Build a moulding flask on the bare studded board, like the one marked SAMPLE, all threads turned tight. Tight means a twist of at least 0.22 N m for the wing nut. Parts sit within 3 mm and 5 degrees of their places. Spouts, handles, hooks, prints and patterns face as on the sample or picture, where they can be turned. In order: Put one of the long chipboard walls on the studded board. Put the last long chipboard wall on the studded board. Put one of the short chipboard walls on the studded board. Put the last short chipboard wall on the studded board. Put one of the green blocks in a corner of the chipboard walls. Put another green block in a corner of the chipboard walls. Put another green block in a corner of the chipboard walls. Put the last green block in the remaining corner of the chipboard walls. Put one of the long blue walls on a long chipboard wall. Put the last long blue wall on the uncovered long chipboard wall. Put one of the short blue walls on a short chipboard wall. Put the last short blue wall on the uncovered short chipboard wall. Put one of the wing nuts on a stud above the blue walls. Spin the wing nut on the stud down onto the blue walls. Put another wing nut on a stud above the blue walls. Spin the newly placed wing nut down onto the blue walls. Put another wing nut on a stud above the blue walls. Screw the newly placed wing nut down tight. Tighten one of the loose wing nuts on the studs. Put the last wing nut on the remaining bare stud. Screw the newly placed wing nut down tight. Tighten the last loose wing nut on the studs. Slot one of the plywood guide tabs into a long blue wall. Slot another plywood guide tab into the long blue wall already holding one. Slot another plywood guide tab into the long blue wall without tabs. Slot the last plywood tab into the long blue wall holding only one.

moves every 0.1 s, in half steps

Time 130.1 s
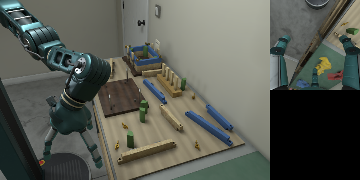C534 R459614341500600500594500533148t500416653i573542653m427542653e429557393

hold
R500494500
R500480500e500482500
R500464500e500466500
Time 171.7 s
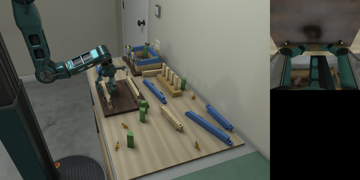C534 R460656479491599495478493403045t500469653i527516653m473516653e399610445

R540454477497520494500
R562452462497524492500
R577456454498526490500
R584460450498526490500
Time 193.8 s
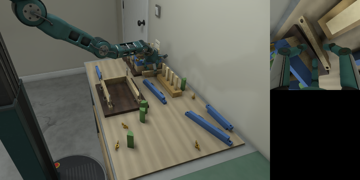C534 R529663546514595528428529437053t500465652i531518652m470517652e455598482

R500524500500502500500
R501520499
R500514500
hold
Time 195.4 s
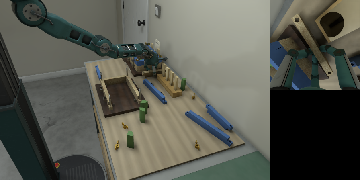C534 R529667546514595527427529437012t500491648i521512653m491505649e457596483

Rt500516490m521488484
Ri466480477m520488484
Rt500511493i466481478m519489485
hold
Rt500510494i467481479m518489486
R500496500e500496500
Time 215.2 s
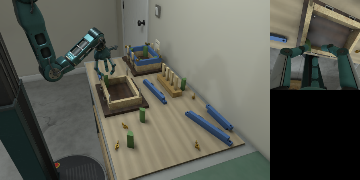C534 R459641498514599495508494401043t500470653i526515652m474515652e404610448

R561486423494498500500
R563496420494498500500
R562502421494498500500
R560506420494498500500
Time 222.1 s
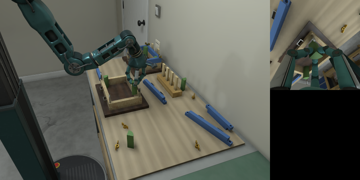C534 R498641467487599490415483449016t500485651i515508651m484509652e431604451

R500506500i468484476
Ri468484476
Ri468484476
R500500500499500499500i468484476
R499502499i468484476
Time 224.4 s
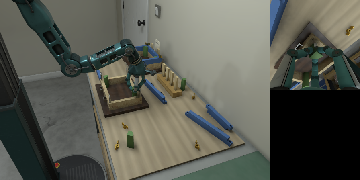C534 R498651467489599489415485449016t500485651i515509651m484509652e427606451

R500516500t499525485i467485477
R500512500t499525485i467485477
R500510500t499525485i467485477
R500506500t499520489i474488484m528484480
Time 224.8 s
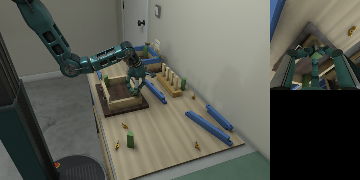C534 R499654467489599489415485449016t500485651i515509651m484509652e426606450

R500504500t500507497i490496496m511494495
Rt500499500i501500500m499500500
Rt500499500
Rt500498500i501501500m499501500
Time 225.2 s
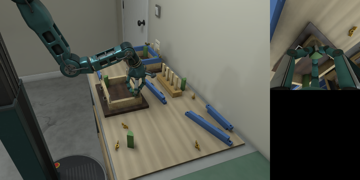C534 R499654467489599489415485449021t500483652i516510652m482510652e426606450

Ri501501500
Rt500494500i504502500m496502500
Rt500494500i505503500m495503499
Rm497502500
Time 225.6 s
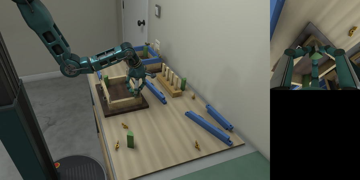C534 R499655467489599489415485449029t500478652i520511652m479512652e426606450

Rt500497500
Ri501500501
hold
hold
R500480500
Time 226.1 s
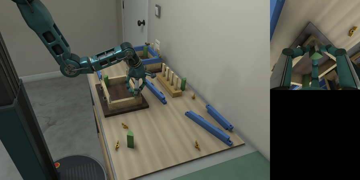C534 R499655467489599489415485449034t500475652i522513653m478513652e426606450

R500462500t500496501i503502500m497502500
R501452501501498499500t500495501i504502500m496502500
R506444503504494496500
R522432509505488491500t500498500
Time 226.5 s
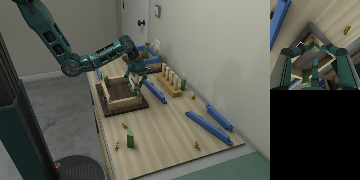C534 R499645467491599490416487447042t500471653i525515653m475515652e428605451

R539422520509484487500
R556424527511480483500
R571432533512478481500
R579442538511476483500
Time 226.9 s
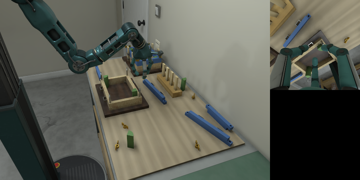C534 R511628473504600497424502435043t500470653i526515653m474515652e438601452

R582448541511476480500
R587454542509478478500
R587460542508478477500
R588466543509478476500
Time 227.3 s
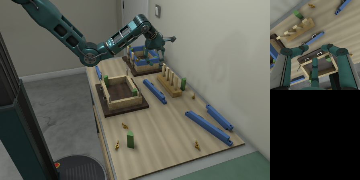C534 R531618482519598505438517423043t500470653i526515653m474515652e450593454

R590470545509476476500
R592472544507476474500
R592476544506478473500
R591482546505478472500
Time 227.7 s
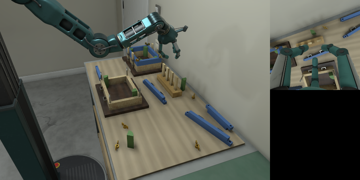C534 R551612492535592515457530415043t500470653i526515653m474515652e461583456

R590484545503476470500
R577490538502478472500
R561496529502482474500
R538502518501486479500
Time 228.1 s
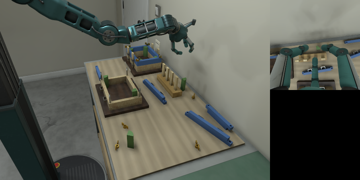C534 R569609500550583523478538410043t500470653i526515653m474515652e471570459

R520504508501490484500
hold
hold
hold
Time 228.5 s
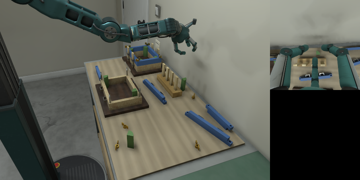C534 R572609501555580526485539409043t500470653i526515653m474515652e473568458

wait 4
R499500501
hold
hold
hold
R501502501
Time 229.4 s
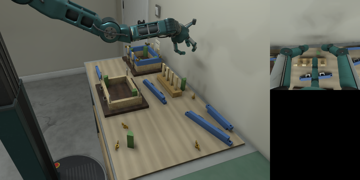C534 R571609502554580526485539409043t500470653i526515653m474515652e472568458

R500512500e500510500
R500524500e500526500
R500536500e500538500
R501544501e500540500
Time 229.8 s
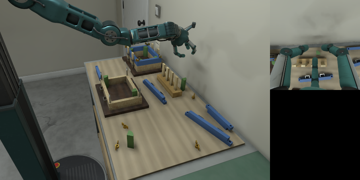C534 R571614502555580526485539409043t500470653i526515653m474515652e473573459

R500554500e500542500
R500548500e500542500
R500544500e500542500
R500542500e500542500
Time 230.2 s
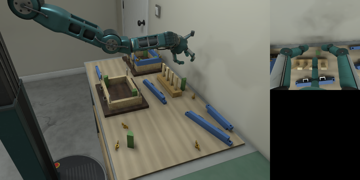C534 R572625502555580526485540409043t500470653i526515653m474515652e473582459

R500542500e500542500
R500540500e500542500
R500540500e500542500
R500542500e500542500
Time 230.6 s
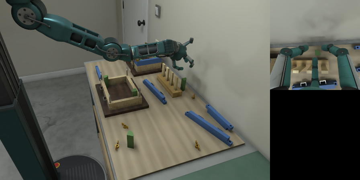C534 R572635502555580526485539409043t500470653i526515653m474515652e473592459

R500542500e500542500
R500540500e500542500
R500540500e499542499
R500542500e499542499
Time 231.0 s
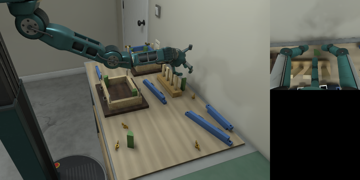C534 R572644502555580526485539409043t500470653i526515653m474515652e473601459

R500540500e499542499
R500530500e499542499
R500518500e499532499
hold
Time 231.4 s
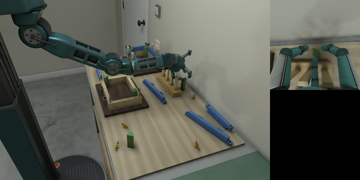C534 R572650502555580526485539409043t500470653i526515653m474515652e473610459

hold
R499500499
hold
R500502500
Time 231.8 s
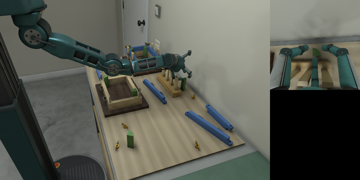C534 R571651502554580526485539409043t500470653i526515653m474515652e472610459

R501502501
R500506500500498500500
R501514499
R501522499
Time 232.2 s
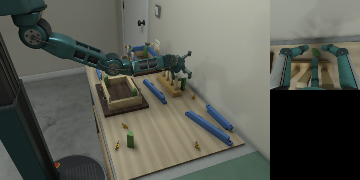C534 R572652502554580526485539409043t500470653i526515653m474515652e473609458

R500526500
R500528500
R500524500
R500518500
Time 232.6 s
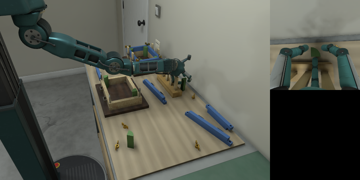C534 R572658502554580526485539409043t500470653i526515653m474515652e474607459

R500512500
hold
hold
Rt500501500i499499500
Rt500507500i494497500m505497500
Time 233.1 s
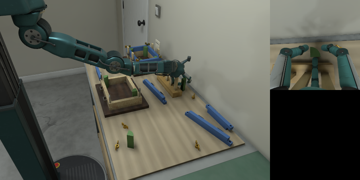C534 R572659502554580526485539409042t500471653i525515653m474515652e474607459

Rt500512500i489494500m510494500
Rt500513500i489494500m510494500
Rt500508500m510494500
Rt500510494i486492491m514492492
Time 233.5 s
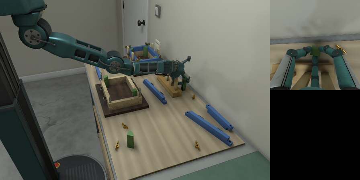C534 R572659502554580526485539409023t500481654i518510654m482510654e474607459

Rt500521487i473484480m526485481
R500502500t500527482i466480472m531482474
Rm527484478
Ri466480473m527485480
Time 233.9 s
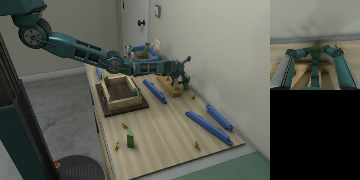C534 R572659501554580526485539409017t500484651i517510652m487507650e474607459

Ri466480473
Rt500524485i467480474m526485480
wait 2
R500498500
R500488500i467479473m526486480e500488500
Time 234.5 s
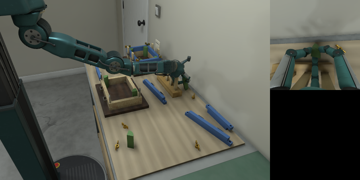C534 R572659501554580526485539409017t500484651i517510652m487507650e474607459

R500474500i466479473m526486480e500470500
R500460500i467479473m526486480e500458500
R499454499t501524485i467479473m526486481e499460499
R500446500t501524485i467479473m526487481e496466499
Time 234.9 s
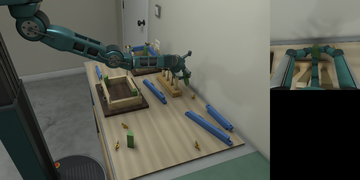C534 R572650501554580526485539409017t500484651i517510652m487507650e474599459

R500450500t501524485i467479473m526487481e497468500
R500460500t501524485i467479473m526487481e500462500
R500464500t501524485i467478473m526487481e500458500
R500460500t501524485i467478473m526487481e500458500
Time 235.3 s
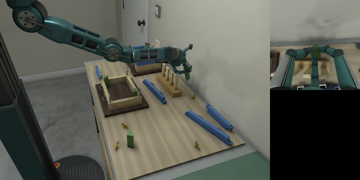C534 R572641502554580526485539409017t500484651i517510652m487507650e474591458

R500458500t501524485i467478472m526487481e500458500
R500458500t501524485i467478472m526487481e500460500
R500458500t501524485i467478472m526488481e500462500
R500460500t501524485i467478472m526488481e500462500
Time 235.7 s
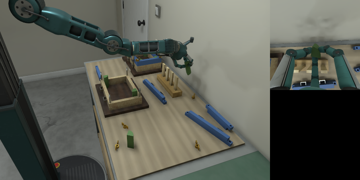C534 R572631502554580526485539409017t500484651i517510652m487507650e474582459

R500464500t501524485i467478472m526488482e500460500
R500462500t501524485i467478472m526488482e500460500
R500460500t501524485i467478472m526488482e500462500
R500462500t501524485i467478472m526488482e500462500
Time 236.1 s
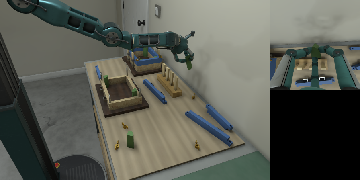C534 R572623502554580526485539409017t500484651i517510652m487507650e474574459

R499466501t501524486i467477472m526488483e500462500
R500472500t501524485i467477472m525489483e503456500
R500484500t501524485i467477472m525489483e503468500
Rt501524485i467477471m525489483e501488499
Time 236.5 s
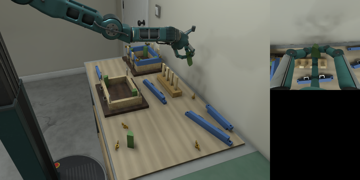C534 R572618502554580526485539409017t500484651i517510652m487507650e474565459

Rt501524485i467477471m525489483
R500500500t501524485i467477471m525489483
Rt501524485i467477471m525489483
Rt501524485i467477471m525490484
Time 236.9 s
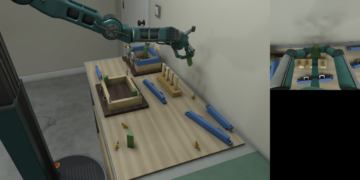C534 R572618502554580526485539409017t500484651i517510652m487507650e474565459

R497498497496496496500t501524485i467477471m525490484
R492496488490490491500t501524485i467477471m525490484
R489498476480486484500t502524485i467477471m524490484
R483508468469480480500t502524485i467477471m524490484
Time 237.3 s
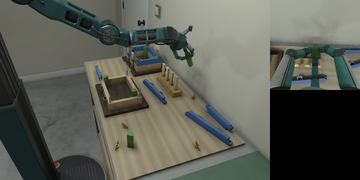C534 R570618498559578522496529404017t500484651i517510652m487507650e471571457

R479516464464476475500t502524485i467477471m524490485
R476516464461472472500t502524485i467476471m524491485
R473514467459472473500t502524485i467476471m524491485
R473512470459472473500t502524485i467476470m524491485
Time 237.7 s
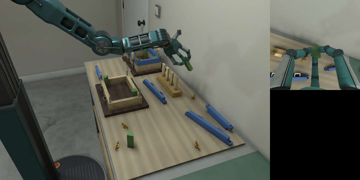C534 R565621490571569513520498402017t500484651i517510652m487507650e463582455

R472510474459472473500t502524485i467476470m524491485
R472508477459470476500t502524485i467476470m524491485
R471506481459470476500t502524485i467476470m523491485
R468502484459470476500t502524485i467476470m523492486
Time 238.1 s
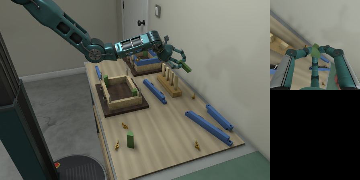C534 R559623485581558510537463415017t500484651i517510652m487507650e455590454

R466500490461468478500t502524485i467476470m523492486
R466498493461468478500t502524485i467476470m523492486
R464498494460466479500t502524485i467476470m523492486
R463496499461466480500t502524485i467476470m523492487
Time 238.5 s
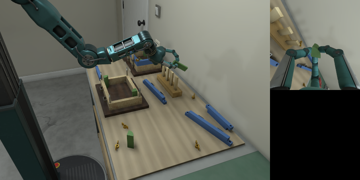C534 R551622484586548515547433442017t500484651i517510652m487507650e447596453

R462496503461466480500t502524485i467476470m523492487
R459496506460464482500t502524485i467476470m522493487
R458496507461464483500t502520489i471478476m517496492
R458496510463464485500t502519490i472478477m516497493
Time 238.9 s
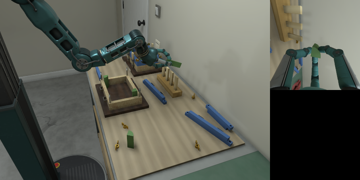C534 R542621486587542526548415479017t500484651i517510652m487508650e439600453

R455498513461462486500t502516491i474479479m512499495
R454498515461460486500t502517491i472478476m513499495
R452498513463460487500t502519489i468476471m516497493
R453500516461460489500t502522487i465474467m519495490
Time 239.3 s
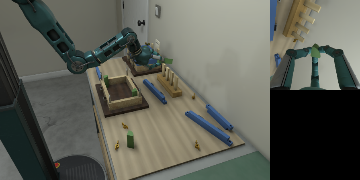C534 R531620489581544539540410519017t500483651i516509652m487508650e433603453

R453502516463460490500t502522487i468476470m519495490
R451502518464460492500t502522487i470477473m519495490
R450502516463458493500t502518490i475479479m513499494
R450502516463458493500t502517491i476479480m512500495
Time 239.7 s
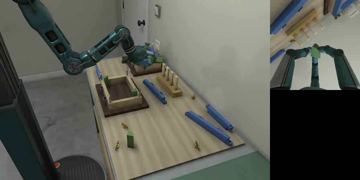C534 R520621493570552550523419554017t500483651i517510652m487508650e428605454

R450504516464458494500t502517491i472477475m512500495
R450506516463456496500t502517491i471476474m513500496
R450506513465456497500t502517490i471476474m513500495
R451506512465456497500t502517491i473477476m513500496
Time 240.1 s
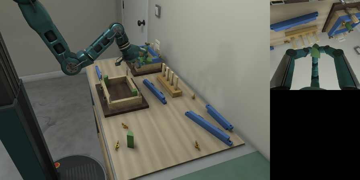C534 R508623496554565554498437577017t500483651i516509651m487508650e424606455

R454506512465456497500t502517490i473477476m513500495
R455506513463456499500t502517490i472476475m513501495
R454506512465456500500t502517490i472476475m512501495
R458506510465456500500t502517491i472476476m512501496
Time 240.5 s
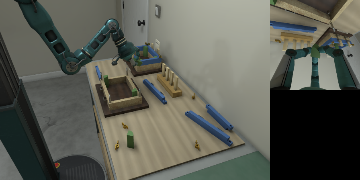C534 R498625499537579549470460586017t500483651i516509651m486508650e423606457

R461506510465456500500t502517491i473476476m512501496
R464504510465456500500t502517491i473476476m512501496
R465502508466456501500t502518491i472476475m512501496
R466502510466456501500t502518491i472476475m512501496
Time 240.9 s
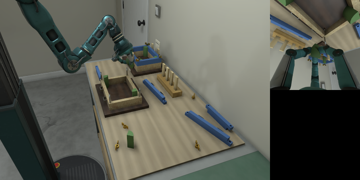C534 R489626501521591536442482579017t500483651i516509651m486508650e422606460

R471502511465456500500t502518491i472476475m512501496
R475500512465456500500t502518490i473476475m512501496
R481498515465456500500t502518490i473476475m512501496
R484498518463456499500t502518490i473476475m512501496
